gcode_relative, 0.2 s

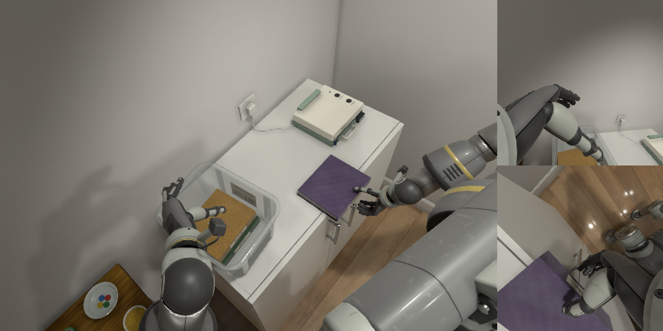R 389 -339 818, 91 12 -40, -40 -5 -92, 59, tips 13 3 104, 18 75 105, 4 75 105, -10 76 102, -23 76 91. L 529 98 1265, 27 -75 -60, -96 -17 -22, 81, tips 13 10 103, 18 -89 104, 3 -89 105, -11 -90 102, -24 -88 86. Camera 196 217 1798, 47 -35 -81, -73 -67 -13

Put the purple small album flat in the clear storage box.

T1 G91 G1 X20.1 Y4.8 Z-0.3 A0.1 B-0.9 C-1.9 S49.5
T1 M100 (thumb) 0.0 2.0 0.0
T1 M100 (index) 0.0 -1.0 0.0
T1 M100 (middle) 0.0 -2.0 0.0
T1 M100 (ring) 0.0 -1.9 0.0
T1 M100 (little) 0.0 -2.1 0.5
T2 G91 G1 X0.0 Y-0.1 Z0.0
